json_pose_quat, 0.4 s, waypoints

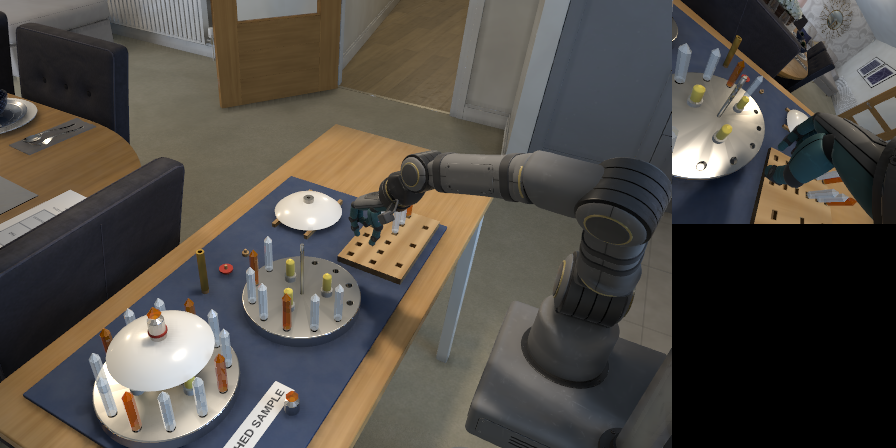R 465 1 977, 0 0 -100, 95 -31 0, 15, tips 13 20 104, 13 59 106, 6 37 62. Base. Camera 143 774 1607, 36 -72 -59, -88 -47 4
{"arm": {"position": [0.465, 0.001, 0.977], "rotation": [0.000, 0.809, 0.588, 0.001], "gripper": 0.015, "thumb": [0.013, 0.020, 0.104], "index": [0.013, 0.059, 0.106], "middle": [0.006, 0.037, 0.062]}, "base": [0.000, 0.000, 0.000]}

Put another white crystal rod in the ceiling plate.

{"arm": {"position": [0.472, -0.178, 0.968], "rotation": [-0.001, 0.803, 0.596, 0.002], "middle": [0.006, 0.037, 0.063]}}
